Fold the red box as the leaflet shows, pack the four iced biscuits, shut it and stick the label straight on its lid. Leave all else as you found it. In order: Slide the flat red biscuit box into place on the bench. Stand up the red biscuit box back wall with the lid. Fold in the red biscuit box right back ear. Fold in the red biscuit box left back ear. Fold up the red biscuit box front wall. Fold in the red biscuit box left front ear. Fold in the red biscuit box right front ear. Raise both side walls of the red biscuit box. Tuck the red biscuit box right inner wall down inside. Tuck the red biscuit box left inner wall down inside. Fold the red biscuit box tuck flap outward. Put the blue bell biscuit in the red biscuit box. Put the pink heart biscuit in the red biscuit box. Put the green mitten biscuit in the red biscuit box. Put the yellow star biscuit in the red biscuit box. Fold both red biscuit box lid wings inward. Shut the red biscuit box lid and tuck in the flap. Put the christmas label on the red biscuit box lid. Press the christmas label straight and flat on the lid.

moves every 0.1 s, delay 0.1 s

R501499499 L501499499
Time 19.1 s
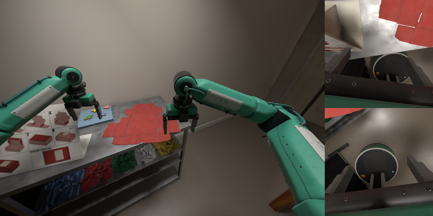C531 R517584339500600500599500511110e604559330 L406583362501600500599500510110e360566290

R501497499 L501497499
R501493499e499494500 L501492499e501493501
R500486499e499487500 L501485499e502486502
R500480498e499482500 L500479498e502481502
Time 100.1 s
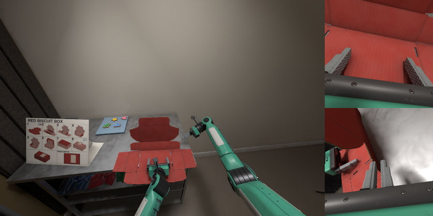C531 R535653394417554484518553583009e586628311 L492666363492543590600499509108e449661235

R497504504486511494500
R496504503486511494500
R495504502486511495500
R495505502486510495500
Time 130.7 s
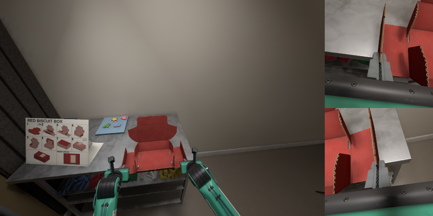C531 R535658354497566575599494510003e590657246 L440659345488564576599505511002e452660217

R496501499500500481500 L505500500499501519500
R496501499500501481500 L505500500499502519500
R495500499501501481500 L505500500500502519500
R495501499501501480500 L504500499500502519500
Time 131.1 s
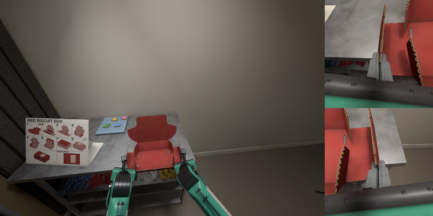C531 R533658353513563576595469510003e586658252 L442659345472561574595530510002e455660218

R495501499501501480500 L504500499499501519500
R495501500501501481500 L504501500499501519500
R496502502501501481500 L504502501499502519500
R496503502501501481500 L502505502498501521500
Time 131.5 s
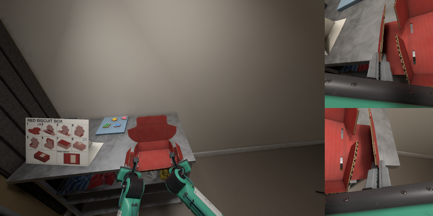C531 R531659353532553578580440508003e582658257 L445659345455551573581558509002e457659217

R496505503501501481500 L502508503497499521500
R497501505501501487500e494498514 L503500505498500512500
R497493504 L502493504499501503500e495501507
R498487504500500507500 L501488504501502493500e486503512
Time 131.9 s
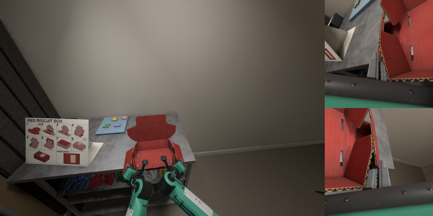C531 R529660354545543578563423506002e579658262 L446660347443540572563577507002e456660219

R496484506499500516500 L501484506502502484500e488503515
R494481509499500519500 L503482509501502481500e501500517
R491479511499500519500 L507480512502501481500e500500522
R484476513500499519500 L514478516502501482500e497500530
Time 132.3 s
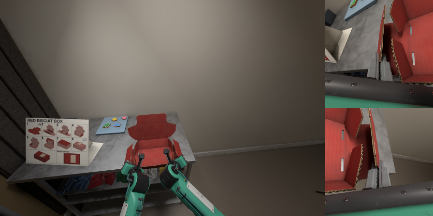C531 R528654358536552577576436508002e577658264 L447654350452548573577564508002e454660225

R477477514500499517500 L519477518501501483500e497499534
R474482512500500515500 L521482516501501484500e496498531
R480490509500500514500 L517490512501502486500e490499523
R499498506500499516500 L501499505501502484500e479502510
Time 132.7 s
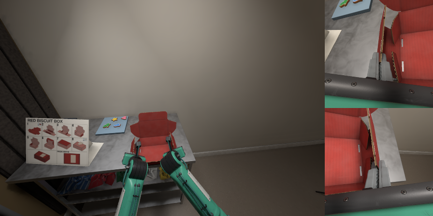C531 R520645364523561576590456509003e567657269 L453645357464557574590543510002e453660238

R519505503500500519500 L483506499502502482500e477503496
R527512502499500520500 L474511496502501481500e481504488
R526516501498500518527 L474512496501501483528
R516514501499500512500 L484508498500501489500
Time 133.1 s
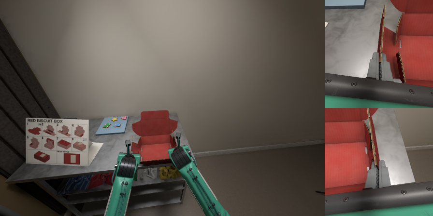C531 R524644366508565575597477509003e571658265 L450646359478561577597522510002e445661238

L494502499
hold
R501497495500500500510 L499497496500500500510
R504489483500500502500 L499490483500500498500
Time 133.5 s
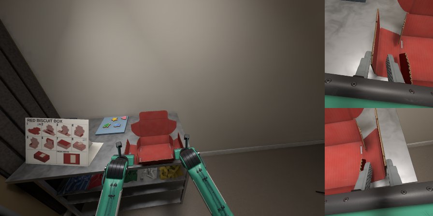C531 R529648366499567574599491510030e575659260 L444649358487563577599508510030e442661236

R507482473500500503500 L498484471500500497500
R505486479500500502500 L498487477500500498500
hold
hold
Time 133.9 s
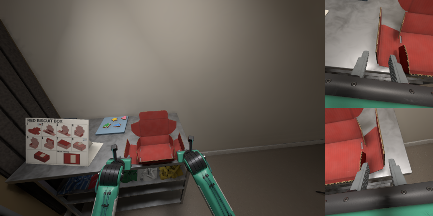C531 R531643358496567574599494510040e576659256 L443644350489563577599505509040e442662231

hold
R500499499
hold
R501498497 L501498498
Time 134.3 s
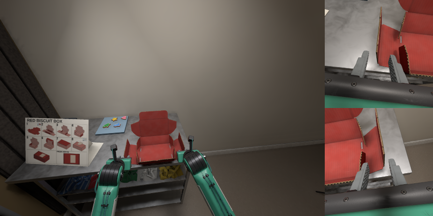C531 R531643358496567574599494510040e576659256 L443644350489563577599505510040e442662230

L501498498
hold
hold
hold
R501502498497499508509 L504495497497507502505
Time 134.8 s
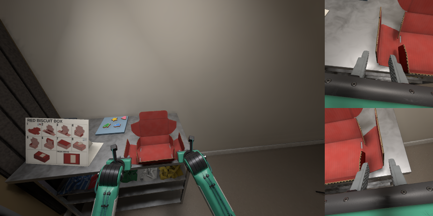C531 R532643358496567574599494510040e576659256 L443644349489563577599505510040e443662231

R502504498495498515518 L509491496494513505511
R502504499495498517500 L511490496493515506500
R503504499495498516509 L512491496492516505506
R503504499494498517500 L511491496492516506500
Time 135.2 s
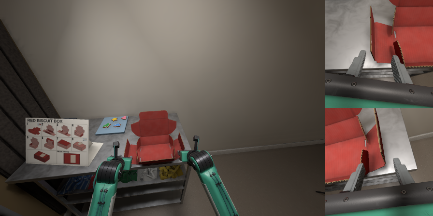C531 R532645358483570570599512512058e577660253 L447641348497568573599511493051e437661236

R503503499494498517508 L510491498492516506506
R503503498495498517500 L510492500492516505500
R503504498495498516509 L509493501492516505505
R503503498494497516500 L508494503492515506500
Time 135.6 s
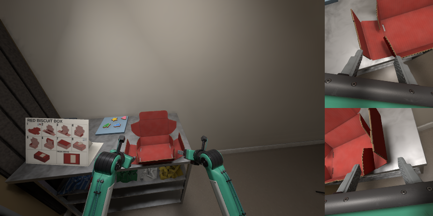C531 R533646358465569564593535513075e578660250 L451638348507576565594517471063e431660247

R503502499495497517509 L507495506492515506506
R503503499495498517500 L507497509492516505500
R503502499494498517509 L506498511493516505506
R503502499494498517500 L504499512493516506500
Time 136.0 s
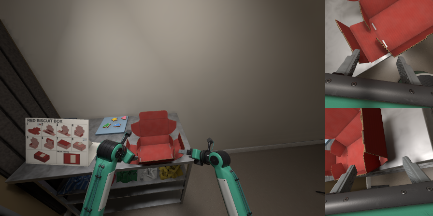C531 R535648357444562555578561512093e578660248 L455636351515585551580520444074e426655260

R504502498495498516508 L503500512492515506506
R504502498495498516500 L503501513492515505500
R504501499495498515500 L502501513493516505505
R502500499497498510500 L501502513493516506500e482481526
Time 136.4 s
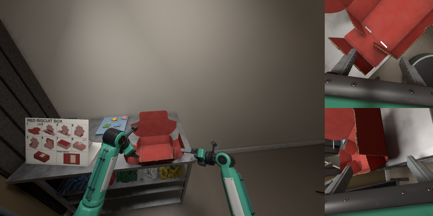C531 R537650357428550548560580507110e578660246 L457636357518591537563519424086e422649273

L500504512493515506506e471476527
R499499499500500500500 L499505512493515505500e468473527
L499505512492516505506e470470527
L498505512492516505500e474468526
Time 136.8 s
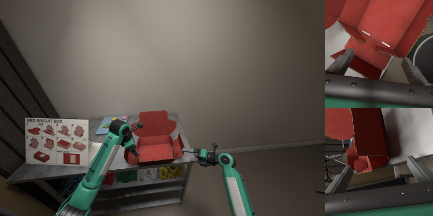C531 R537650357423544546553585506110e577660246 L458638362516596522541514410097e412640284

L498507512493515505504e478469524
L498513512494514505500e484473520
L498517510494512504500e490479515
L499511505497507502500e495488508
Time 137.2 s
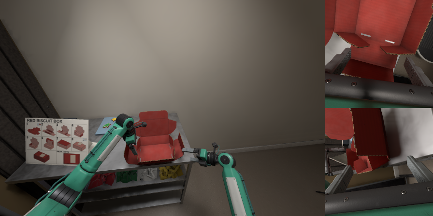C531 R537650357423545546553585506110e577660246 L457642368512599509520507402107e402627294

hold
L500499498
hold
L500499499500500500500
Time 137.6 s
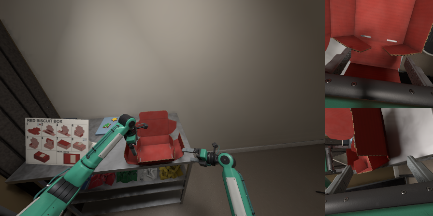C531 R537650357423545546553585506110e577660246 L457646370510599504511503401107e400624296

hold
R500500500
R500500501 L500499499
hold
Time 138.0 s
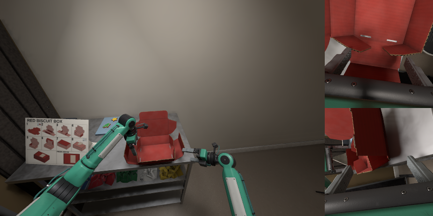C531 R537650357423545546553585506110e577660246 L457646370510599504511503401107e400624296

hold
hold
R497500518500500502500 L500505501499497500500
R494502537500500505500e490498536 L499510503499495500500e499497502
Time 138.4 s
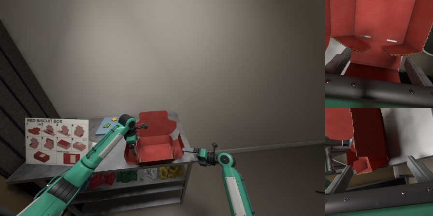C531 R537650358423544546553585506110e577660247 L457646370510599504512503401107e400624296

R492503546499500506500e487496542 L499511503e495495502
R492502545499500506500 L499509501e495496501
R493501544500500506500 L500509498e497500499
R495502540500501505500 L500512497
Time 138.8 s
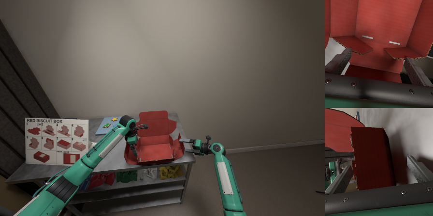C531 R534652378419537545544590505110e573658263 L457650371510599503516502401107e399622296

R497501525499501503500 L500513497
hold
hold
hold
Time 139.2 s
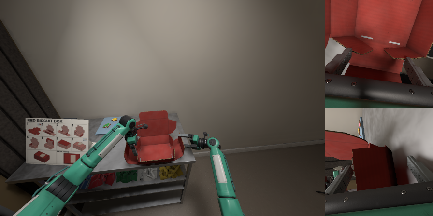C531 R533652388418534545540591504110e571656274 L457650372510599503516501401106e399622297

R488499499
R476497498
R475489497
R479481498500500501500
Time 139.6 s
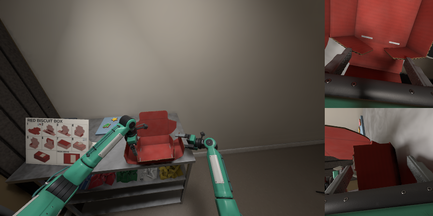C531 R526651387418535545541591504110e568656273 L457650372511599503516501401106e399622297

R481478498500500502500
R479480497500500503500 L501513497501499501472
R475485497500500504500 L503514497
R474493497500500504474 L506515497500498501460
